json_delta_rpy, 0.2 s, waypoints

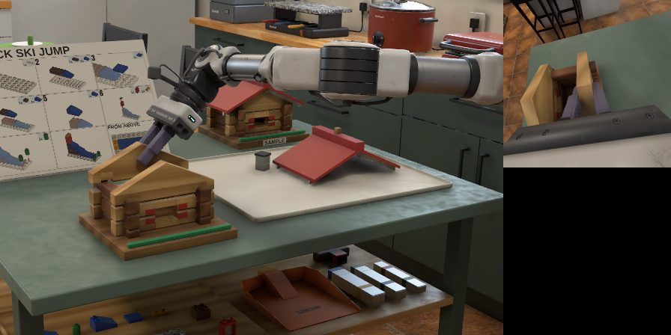R 833 386 124, 20 68 -70, 96 -28 0, 21. Base. Camera -302 1371 545, 63 -72 -28, -75 -66 2

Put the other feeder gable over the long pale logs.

{"arm": {"position": {"x": 0.0, "y": 0.0, "z": -5.0}, "grip": 0.00}}
